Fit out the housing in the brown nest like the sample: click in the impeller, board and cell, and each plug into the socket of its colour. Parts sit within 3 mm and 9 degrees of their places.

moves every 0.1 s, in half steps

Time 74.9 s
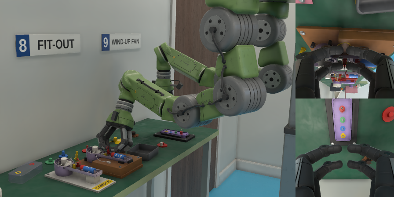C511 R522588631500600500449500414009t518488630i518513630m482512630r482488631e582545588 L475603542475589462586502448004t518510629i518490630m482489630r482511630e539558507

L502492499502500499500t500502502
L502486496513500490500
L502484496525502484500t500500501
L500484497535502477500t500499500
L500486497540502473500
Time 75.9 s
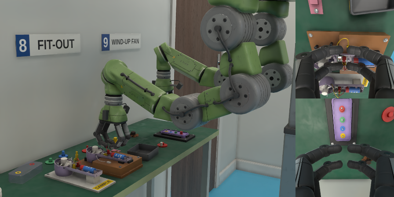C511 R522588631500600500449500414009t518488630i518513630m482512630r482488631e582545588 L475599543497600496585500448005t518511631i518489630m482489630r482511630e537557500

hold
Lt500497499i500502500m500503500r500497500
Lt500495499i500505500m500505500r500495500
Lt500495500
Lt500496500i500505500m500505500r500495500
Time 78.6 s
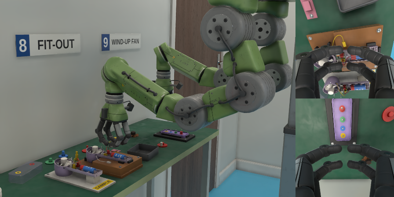C511 R522588632500600500449500414009t518488630i518513630m482512630r482488631e582545588 L476597540497600501575503434006t518512630i518489630m482489630r482512630e540557496

L508492464520576493500
L505498466517576490500m500501500r500499500
L503500468515576487500
L503498468514576485500
Re500502500 L502496466511576484500e468462501
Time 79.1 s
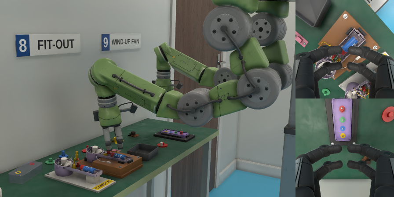C511 R522588631500600500449500414009t518488630i518513630m482512630r482488631e582545588 L478595532512598516519513403009t518513631i518488630m482487631r482513631e539551492

L501498467510576483500
L497502470508576484500
L496512468505572484500
L497520470504562485500e457474512
L501526477502538489500
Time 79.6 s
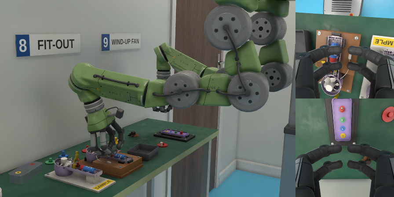C511 R522588631500600500449500414009t518488630i518513630m482512630r482488631e582545588 L478597523536593506455524414009t518513631i518487630m482487631r482513631e529540494

L504526485499516496500
L504516492
hold
hold
hold
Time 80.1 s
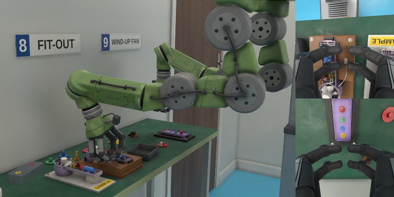C511 R522588631500600500449500414009t518488630i518513630m482512630r482488631e582545588 L479600521538592503449524417009t518513631i518487630m482487631r482513631e528541494

L500506500
L500510500
L500510500
L500508500
L503510500
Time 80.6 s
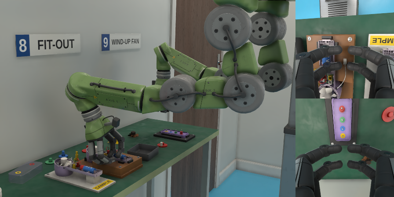C511 R522588631500600500449500414009t518488630i518513630m482512630r482488631e582545588 L478603521539592503449524417009t518513631i518487630m482487631r482513631e527543494

L502508499
L502506499
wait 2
Lr500502502
Lt500497500i500502500m500503500r500499502
Lt500495500i500505500m500505500r500497501
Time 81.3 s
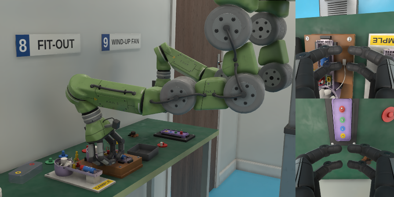C511 R522588631500600500449500414009t518488630i518513630m482512630r482488631e582545588 L478604521538592503449524417008t518512631i518488630m482488631r482511629e528544494

Lm500505500r500496501
Lt500496500i500505500m500505500r500496501
Lt500496500i500505500m500501499r500501501
Lt500501500i500501500m500502499r500500501
L503500500500502500500t500500498i500503497m500505496r500497498
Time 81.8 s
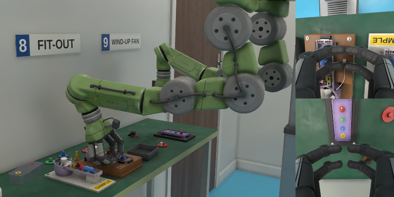C511 R522588631500600500449500414009t518488630i518513630m482512630r482488631e582545588 L478604521538592504449524417000t518507631i518493631m482490631r482508630e528544494

L502498499498510501500t500500498i500502498m500505497r500497499
L500494497498522501500t500497498i500504497m500507496r500495498
L498492497496540505500t500498499
L493492498493558508500t500499500i500501500m500504498r500497499
L492494496494566509500r500497498e503494518
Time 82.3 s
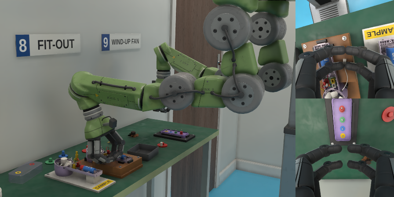C511 R522588631500600500449500414009t518488630i518513630m482512630r482488631e582545588 L477603520534593491428520433000t518507630i518494629m482491631r482509631e527541497

L490496497496566511500e510508513
Re498500501 L492498496496566511500i500501499e519520509
L492498496496566511500
L492498499498566511500
L490498500501566512500
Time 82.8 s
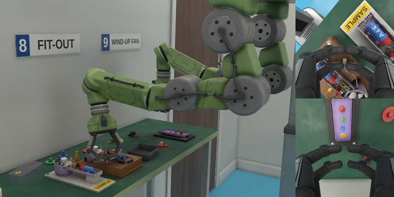C511 R522588631500600500449500414009t518488630i518513630m482512630r482488631e582545588 L474602519514595473402510485000t518507630i518494630m482491631r482509631e532544498

L493500500503566510500
L492502499503566510500
L493504500503562510500
L493506500504556509500
L496504501503540508500
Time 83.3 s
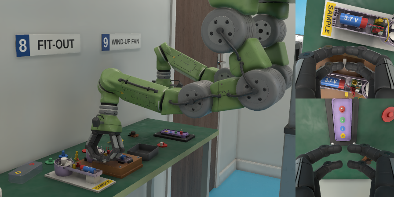C511 R522588631500600500449500414009t518488630i518513630m482512630r482488631e582545588 L471603519490596474408502540000t518507630i518494630m482491631r482509631e542547494

L498504501502522503500
L500502500501508502500
L500502500500502500500
L502500499
hold
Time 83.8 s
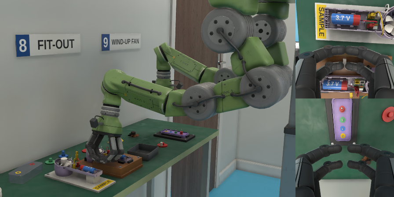C511 R522588631500600500449500414009t518488630i518513630m482512630r482488631e582545588 L470604520486596476413500549000t518507630i518494630m482491631r482509631e544548493

hold
Lt500501500i500499500m500502499r500498499
Lt500503500i500496500m500499499r500501499
Lt500505501i500494501m500496500r500503500
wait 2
L502498499498500501500t500501500
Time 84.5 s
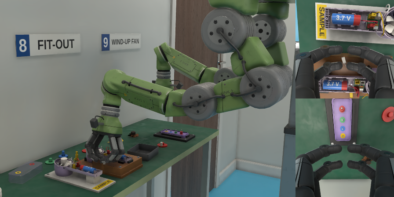C511 R522588631500600500449500414009t518488630i518513630m482512630r482488631e582545588 L470604520487596476413500549008t518512631i518488630m482488631r482512630e544548493

L502496499492502506500e501508504
L501496502481504511500
L504494505469506518500
L505492506459506525500
L506492505456508528500
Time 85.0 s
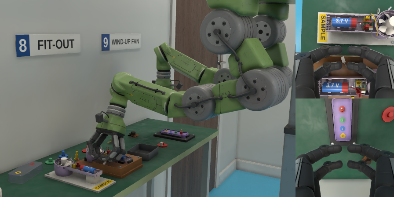C511 R522588631500600500449500414009t518488630i518513630m482512630r482488631e582546588 L470603520474587458415500552009t518512631i518488631m482487631r482512631e544549495

L506492505456508528500
L505494506463506525500
L504496505474504519500
L502498503486504511500
hold
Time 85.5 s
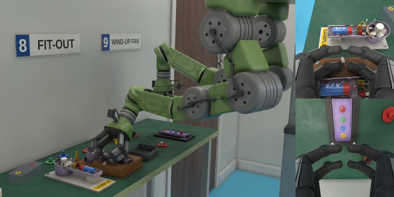C511 R522588631500600500449500414009t518488630i518513630m482512630r482488631e582546588 L470601521457566438418500557009t518512631i518488631m482487631r482512631e545550499

L502498499
hold
L500498497500498500500
L501500494500490500500
Re498498501 L500502490500484500500e485510513
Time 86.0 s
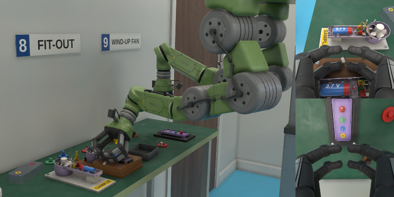C511 R522588631500600500449500414009t518488630i518513630m482512630r482488631e582546588 L470601520458565437416500555009t518512631i518488631m482487631r482512631e544550500

L500502490502480499500
L500500490502480499500
L501498494500486500500
hold
hold
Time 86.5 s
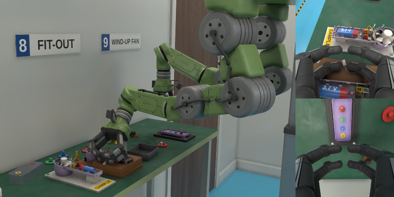C511 R522588631500600500449500414009t518488630i518513630m482512630r482488631e582545588 L470601519467566432410500543009t518512631i518488631m482487631r482512631e541551503

Lt500497500i500503500m500503500r500497500
Lt500495500i500505500m500505500r500495500
Lt500495500m500505500
Lt500496500i500505500m500506500r500495500
Lt500496500i500505500m500501499r500500499
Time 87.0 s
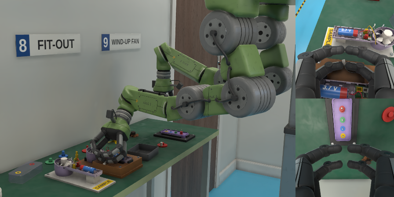C511 R522588631500600500449500414009t518488630i518513630m482512630r482488631e582545588 L470601519467566432410500543000t518507631i518492631m482491632r482509631e541551503

Lt500500499i500502498m500504497r500496498
Lt500496496i500508494m500510493r500490494
L502496499t500500498i500503497m500505497r500495497
L502492499i500501499m500504498r500496498
L502488499
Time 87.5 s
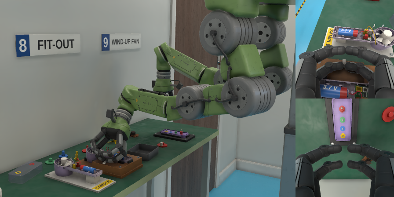C511 R522588631500600500449500414009t518488630i518513630m482512630r482488631e582545588 L470600519467566432410500543000t518507630i518494629m482491631r482509631e541551503

L500490497
L500492497
hold
L502498499
hold
hold
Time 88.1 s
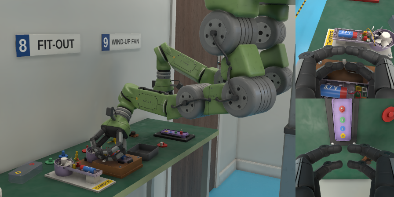C511 R522588631500600500449500414009t518488630i518513630m482512630r482488631e582545588 L470599519467566432410500543000t518507630i518494629m482491631r482509631e541550503

L500494500506500498500
L500488503514500495500
L495482506530502487500
L493482510546504481500
L493486510558504477500
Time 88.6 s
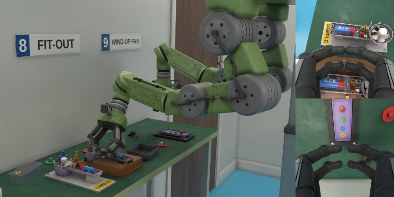C511 R522588631500600500449500414009t518488630i518513630m482512630r482488631e582545588 L469597521474583451411498545000t518507630i518494629m482491631r482509631e542549500

L494492512561506475500
L491496514564506475500
L491500514564508475500
L490504517563508474500
L491508519561510475500
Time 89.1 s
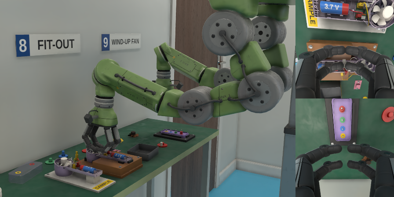C511 R522588631500600500449500414009t518488630i518513630m482512630r482488631e582545588 L468597526492600499412493547000t518507630i518494629m482491631r482509631e540551493

L491510522563510474500
L491512522560510473500
L493512518549508479500
L498510514535506487500
L502508509520504493500
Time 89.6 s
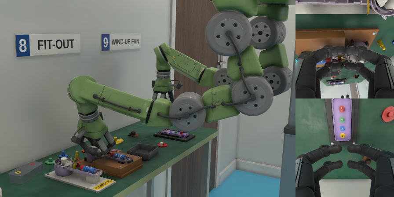C511 R522588631500600500449500414009t518488630i518513630m482512630r482488631e582546588 L466600532513589544414488550000t518507630i518494630m482491631r482509631e533555490

L504504505
hold
hold
Lt500497499i500505498m500508496r500493496
Lt500492495i500512493m500515491r500486491
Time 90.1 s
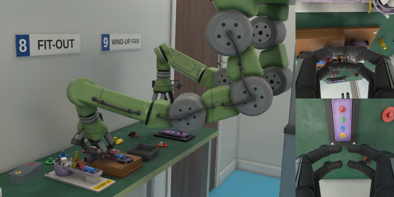C511 R522588631500600500449500414009t518488630i518513630m482512630r482488631e582545588 L466600533513588545414487550000t518507630i518494629m482491631r482509631e533555490

L502500499t500488492i500518488m500521485r500479486
L502502499i500517488r500479485
L503502500
L501504502m500522484
L501506502
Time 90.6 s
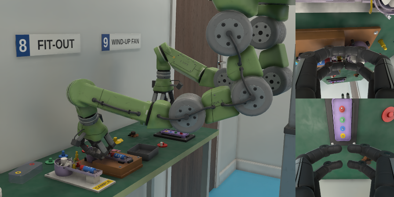C511 R522588631500600500449500414009t518488630i518513630m482512630r482488631e582545588 L466601533513588545414487550000t518506629i518495629m482491631r482509631e533555490

L501506502
L501504502
L502502503
L504502502
L504502502
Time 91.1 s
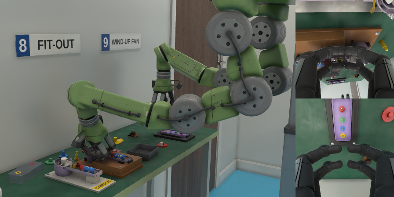C511 R522588631500600500449500414009t518488630i518513630m482512630r482488631e582545588 L466603534513588545414487550000t518506629i518495629m482491631r482509631e533556490

hold
L503498500
L504498499
L503500498
L503502498
L500504497
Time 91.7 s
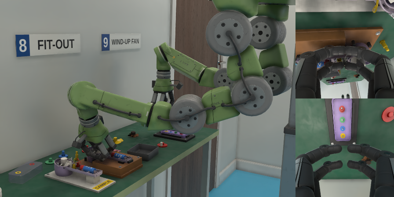C511 R522588631500600500449500414009t518488630i518513630m482512630r482488631e582545588 L466603534513588545414487550000t518506629i518495629m482491631r482509631e533556490

hold
hold
hold
Lt500490494i500515490m500520486r500481487
Lt500496497i500507495m500512492r500489493
Lt500503500i500498500m500502497r500498498
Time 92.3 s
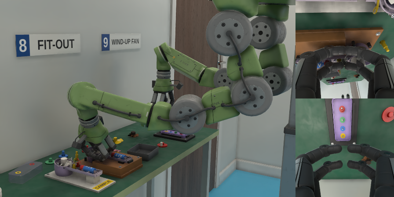C511 R522588631500600500449500414009t518488630i518513630m482512630r482488631e582545588 L466603534513588545414487550000t518506629i518495629m482491631r482509631e533556490

Lt500505502i500494502m500498500r500502500
Lm500498500
Lm500498500r500503500
L502498499t500501500i500496502r500501500
L502496499i500496502
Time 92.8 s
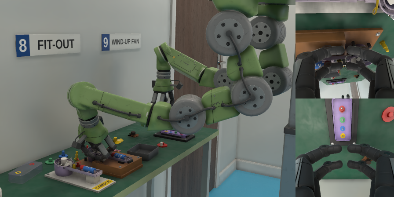C511 R522588631500600500449500414009t518488630i518513630m482512630r482488631e582545588 L466603534513588545414487550003t518510631i518491630m482489631r482511631e533556490

L502492499496498501500i500496502
L502488499488492504500i500497501
L504484499478488507500i500499500
L506486501470482510500i500501499
L506488501464480509500
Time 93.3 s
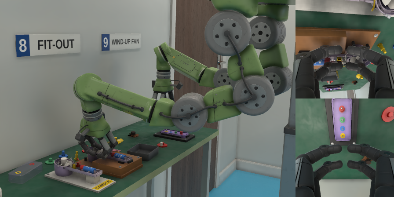C511 R522588631500600500449500414009t518488630i518513630m482512630r482488631e582545588 L466601533506594533411490545007t518511630i518488631m482489631r482511630e535555491

L506490501462480509500
L506490501465482506500i500501500e497496520
L506494501472486506500
L503496500482492503500
hold
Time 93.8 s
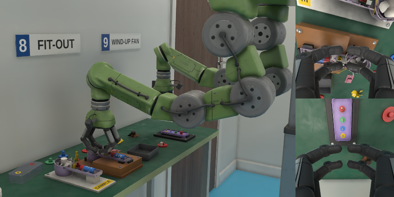C511 R522588631500600500449500414009t518488630i518513630m482512630r482488631e582546588 L467599533498600507406496534005t518511630i518489631m482489631r482511630e536554495

hold
hold
Lt500495500i500505500m500505500r500495500
hold
Li500505500m500505500r500495500
Lt500496500i500505500m500505500r500495500
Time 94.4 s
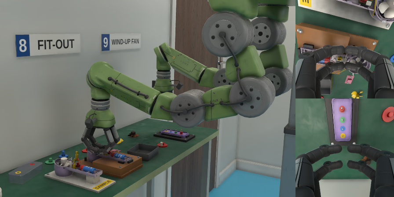C511 R522588631500600500449500414009t518488630i518513630m482512630r482488631e582546588 L467599533498600506406496534000t518507631i518493631m482493631r482507631e536554495

Lt500496500i500506500m500505500r500495500
L502502499t500495499i500506499m500506499r500494499
L504506499t500494499i500507498m500506499r500494499
L504510499t500496497i500507496m500506496r500494496
L504514499t500491493i500515490m500514490r500486490
L503518498t500485488i500523482m500522483r500478483
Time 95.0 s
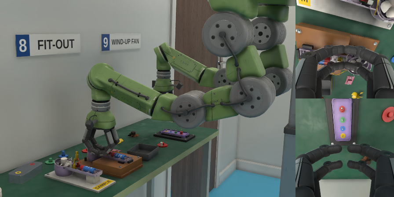C511 R522588631500600500449500414009t518488630i518513630m482512630r482488631e582546588 L467601533498600507406496533000t518505632i518494633m482495632r482505632e536554495

L503524498t500482485i500528477m500526479r500474479
L503530498t500483486
L504532499i500527478m500525481r500474481
L504534499m500525482
L504534499m500525483
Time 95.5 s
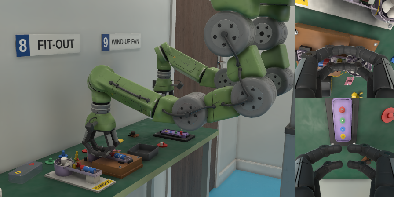C511 R522588631500600500449500414009t518488630i518513630m482512630r482488631e582546588 L467602533497600508406494533000t518504631i518495632m482495628r482505629e536556495

Lm500525484r500475483
hold
hold
hold
Lr500475484
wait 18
L506522498t500485487i500525480m500523486r500477485
L506510498t500493493i500514489m500513494r500487493
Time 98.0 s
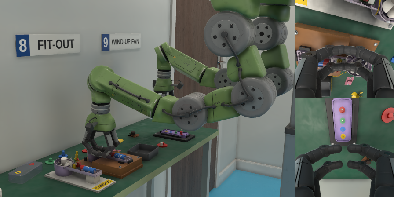C511 R522588631500600500449500414009t518488630i518513630m482512630r482488631e582546588 L467602533497600509406494533000t518504631i518495632m482495628r482505629e536556495

L506490501492500499500t500504498i500500496m500499500r500501500
L508470501488500501500t500508500i500493499m500493502r500507502
L516460511470502510500m500491502r500508502
L525464517450504517500i500494501m500493502r500507501e501472539
L528476524438504521500m500497501r500503500e498480551
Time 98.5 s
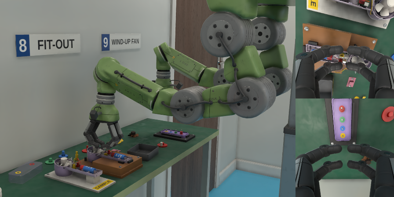C511 R522588631500600500449500414009t518488630i518513630m482512630r482488631e582546588 L469597534494600494406497535006t518512631i518489630m482489630r482511631e536551499

L527486527437504522500e498484558
L526494528435506523500
L525496527436506525500
L527508523444506522500
L525518521454506519500
